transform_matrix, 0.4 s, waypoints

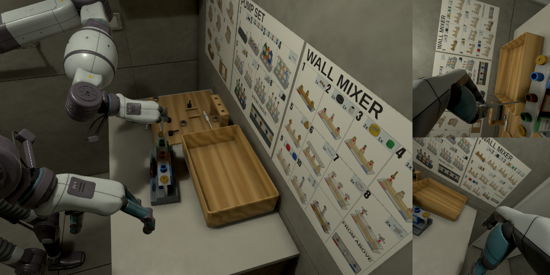R 613 -354 1210, 1 0 -100, 100 0 1, 119, tips 21 -14 152, 30 130 154, 6 130 154. L 700 50 1159, 35 66 -67, -93 31 -19, 0, tips 22 -43 154, 24 -70 155, 9 -56 78. Camera 765 -637 1711, 10 72 -69, 99 -11 2
right matrix: -0.001 1.000 0.005 0.613 1.000 0.001 0.000 -0.354 0.000 0.005 -1.000 1.210; gripper: 0.119; thumb: 0.021 -0.014 0.152; index: 0.030 0.130 0.154; middle: 0.006 0.130 0.154
left matrix: -0.077 -0.932 0.353 0.700 -0.688 0.306 0.657 0.050 -0.721 -0.192 -0.666 1.159; gripper: 0.000; thumb: 0.022 -0.043 0.154; index: 0.024 -0.070 0.155; middle: 0.009 -0.056 0.078

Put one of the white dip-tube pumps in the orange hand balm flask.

right matrix: -0.001 1.000 0.006 0.613 1.000 0.001 0.002 -0.354 0.002 0.006 -1.000 1.210; middle: 0.006 0.130 0.155
left matrix: -0.191 -0.893 0.408 0.695 -0.548 0.442 0.710 0.010 -0.814 -0.088 -0.574 1.168; thumb: 0.023 -0.052 0.151; index: 0.025 -0.061 0.152; middle: 0.009 -0.056 0.079
